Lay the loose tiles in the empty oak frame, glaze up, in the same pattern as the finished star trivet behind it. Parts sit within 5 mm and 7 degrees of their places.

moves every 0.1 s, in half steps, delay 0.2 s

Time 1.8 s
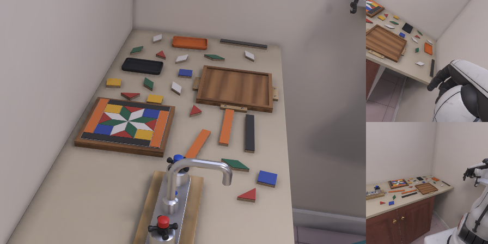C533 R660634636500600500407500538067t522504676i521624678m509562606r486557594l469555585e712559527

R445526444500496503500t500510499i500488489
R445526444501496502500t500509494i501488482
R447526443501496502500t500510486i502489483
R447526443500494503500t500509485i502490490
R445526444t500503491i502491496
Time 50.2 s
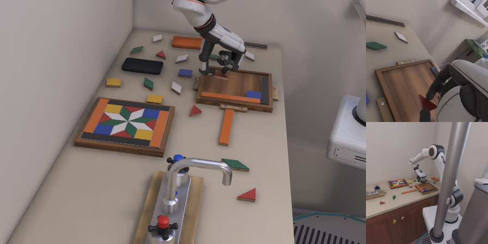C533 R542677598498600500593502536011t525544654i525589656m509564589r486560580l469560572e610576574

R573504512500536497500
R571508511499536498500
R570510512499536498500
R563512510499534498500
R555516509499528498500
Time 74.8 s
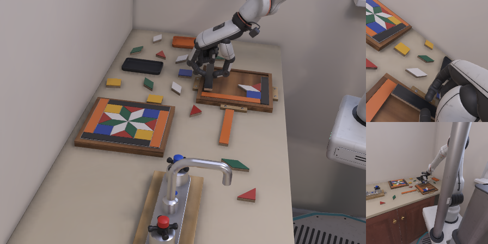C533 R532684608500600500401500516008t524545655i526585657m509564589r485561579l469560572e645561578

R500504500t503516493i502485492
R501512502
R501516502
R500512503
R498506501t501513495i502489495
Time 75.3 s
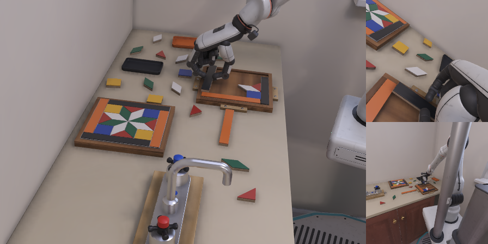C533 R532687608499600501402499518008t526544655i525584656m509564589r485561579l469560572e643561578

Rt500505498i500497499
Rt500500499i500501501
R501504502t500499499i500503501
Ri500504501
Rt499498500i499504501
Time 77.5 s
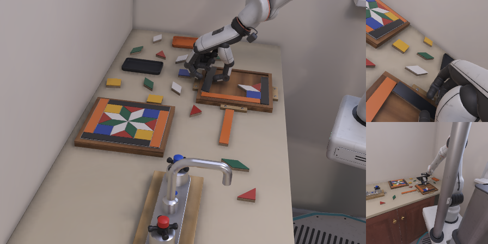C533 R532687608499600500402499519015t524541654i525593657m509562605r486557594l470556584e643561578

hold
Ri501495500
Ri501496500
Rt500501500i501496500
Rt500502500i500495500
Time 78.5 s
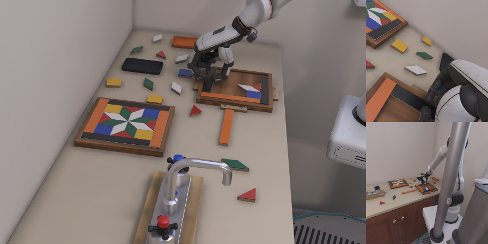C533 R532687608499600501402499521000t525550655i526580657m509562605r486557594l470555584e643561578

Rt500504500
Rt500504500
Rt500504500
Rt500504500
Rt500504500
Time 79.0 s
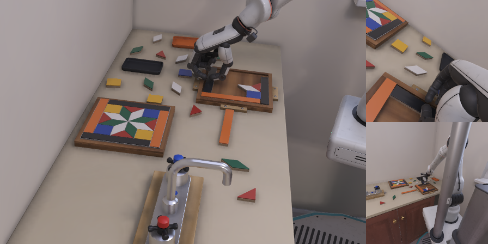C533 R532687608499600501402499521000t525556655i526582656m509562605r486557594l470555584e643561578

Rt500503498i500495498m500500498r500500499l500500499
Rt500501500i500498500m499500500r500500501l500500501
Ri500496500
Ri500497501m500500501r500500501l500500501
Ri501496500
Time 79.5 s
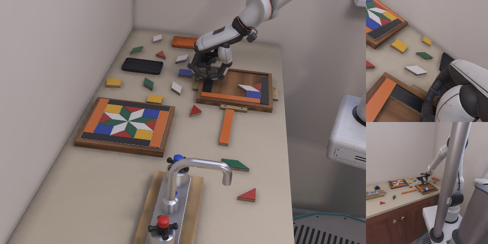C533 R532687608499600501402499521000t525559655i526579657m509561605r486557594l470555585e643561578

Rt500501499i500499499
Rt500503498i500497498m500500498r500500497l501501498
Rt500504498i500497498m500500497r500500496l501501497
R503498500r500500497
R509496505499494498500t500500499i500499499l500500499
R512494511500488500500t500497500i500501500m500500502r500500502l500499501
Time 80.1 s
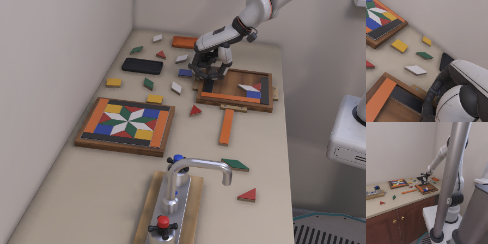C533 R532687608499600501402499521000t525560654i526578656m509562602r486557591l470556582e643561578

R508494509498490501500t500488501i499507500m499500503r500500503l500500502
Rt500483503i498513501l500500502
R502500499500498500500t500484501i498513501
Rm500500501
hold
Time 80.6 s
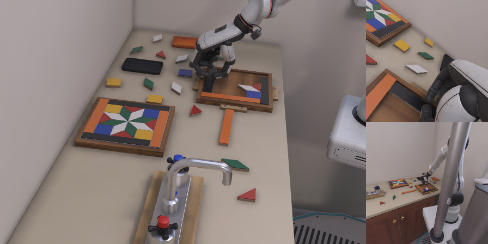C533 R533686609499600500401499515006t525547656i525587656m509562605r486557594l469556584e644561578

R501498502
hold
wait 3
R503504500
R500508500
R497506500
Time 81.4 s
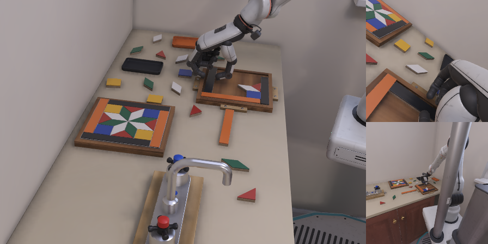C533 R533686609499600500401499514015t524540655i524592657m509562606r486557594l469556584e644561578

R493500501
R491498502
R490498501
R490498501
R491498502
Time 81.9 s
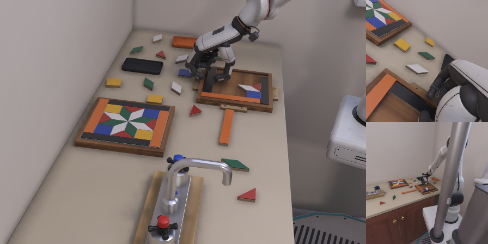C533 R531688610499600500401499514016t524540655i524592657m509562606r486557594l469556584e641562579

Rt500501499
hold
R504498499
R507498499t500503499
hold
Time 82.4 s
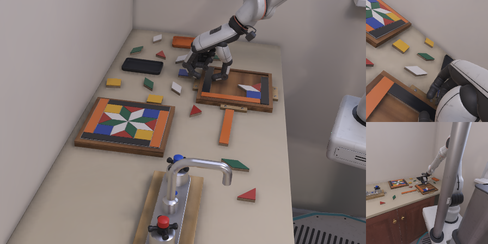C533 R530688610499600500401499514017t524539655i524592657m509562606r486557594l469556584e641562579

Rt500501500
hold
hold
R503490500
R502478499t500497500i500503499
R491464492t499492500i499508499
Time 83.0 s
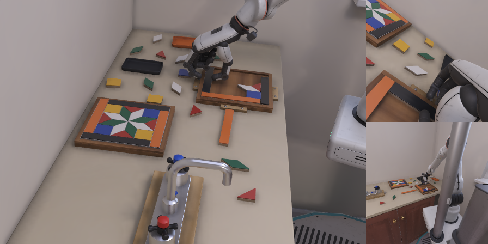C533 R531687610499600500401499514015t525541654i524592657m509562606r486557594l469556584e641562579

R479458481
R456460463i499505500
R439470449
R427482438
R426490437
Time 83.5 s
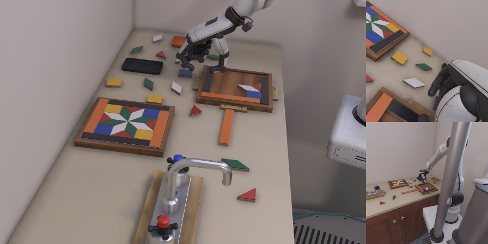C533 R522678603499600500401499514026t524533654i523600656m509562606r486557594l469556584e641562577

R427496438
R427502438
R426510437498498501500
R430518438
R443530451
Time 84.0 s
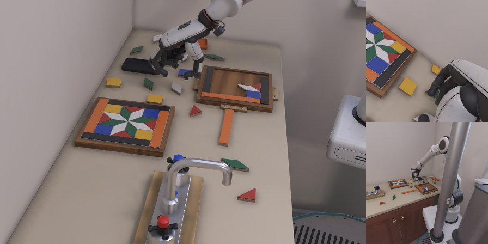C533 R499678584501600500401501513026t524533654i523600656m509562606r486557594l469556584e626567575

R458538462
R476538478
R492532491
R500518500
hold
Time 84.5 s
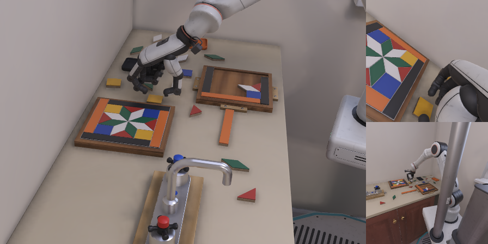C533 R491687577501600500401501513026t524533654i523600656m509562606r486557594l469556584e614573573

R503498503500500503500
hold
hold
hold
hold
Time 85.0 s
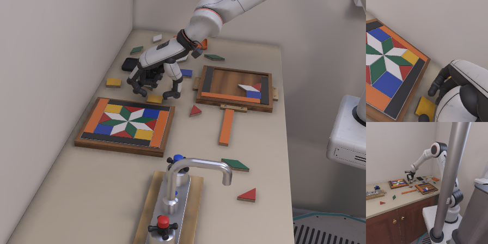C533 R490688577499600500401499513026t524533654i523600656m509562606r486557594l469556584e614573573

R503508500
R503518500t500506500i500498500
R503516500t501508500i501495500
hold
Rt501503500i501495500
Rt500500499i500498499m500500499r500500499
Rt500505497i501493497m500500496r500501496l501500497
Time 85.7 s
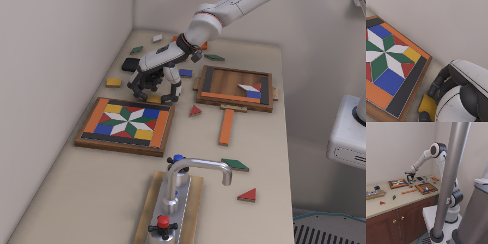C533 R490691577499600500401499513019t524539655i524597656m509562606r486557594l469556584e613574573

Rt501511495i502489495m500499495r500500496l501501496
Rt501513495i502488495m500500495r500500496
R501496502t501514495i502487495m500500495r500500496l501501496
R501490502m500500495r500500496
R504480502m500500496r500501496l501501497
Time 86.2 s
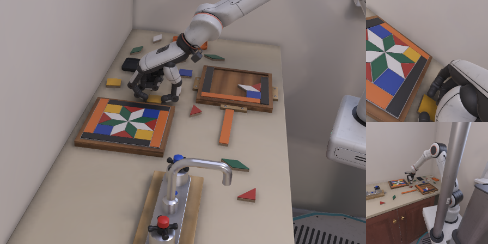C533 R490691577499600500401499513020t524538654i524596656m509561600r486557589l470557580e613574573

R511464504m500500496r500501496l500501497
R521450506m500500496r499501496l500501497
R544448512m500500496r499501496l500501497
R569452520m500501496r499501497l500501497
R584468526
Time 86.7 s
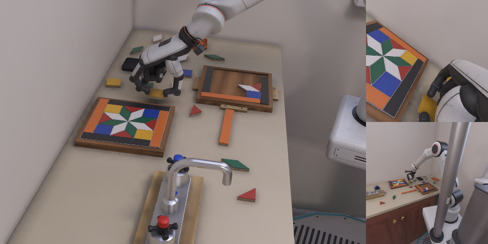C533 R493683578499600500401499513020t524538655i524596656m509561593r486558583l470558575e621569573

R591480528m500502498r500502498
R594492528
R593496527
R593504527500502497500
R593510527
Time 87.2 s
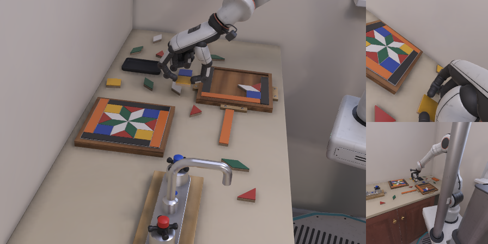C533 R516677584498600500401498513021t524538655i524596656m509564589r486560580l469559573e642561574

R583518524
R569524520
R543528514
R523528509
R509518505
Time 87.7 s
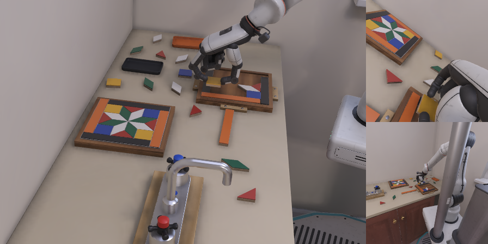C533 R537681590498600500401498514021t524538655i524596656m509564589r486560580l469559573e655559572

R504506502500500497500
hold
hold
R500502500
R500508500498500501500
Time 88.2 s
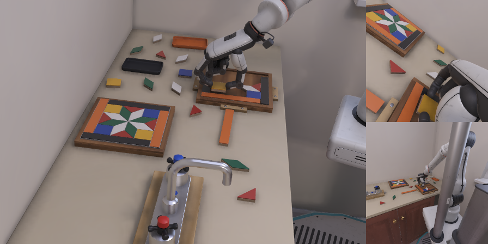C533 R539684591500600500401500514021t524538655i524596656m509564589r486560580l469559573e654559573

R501510502
R501510502
R499506498
R497502497t501511497i501490497r500501499
R497500497t500504499i500497499
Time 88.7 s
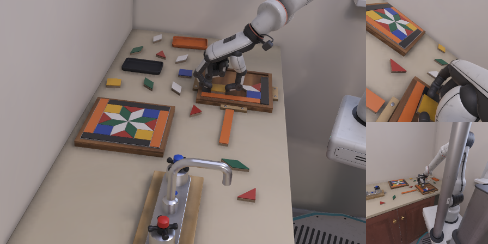C533 R539687591499600499401499514021t524538655i524596656m509564589r486560580l469559573e652560573

Rt500499500i500501500r500499500
Rt500498500r500499500
Rt500497500i500502500
Rt500497500i500503500
Rt500497500i500503500
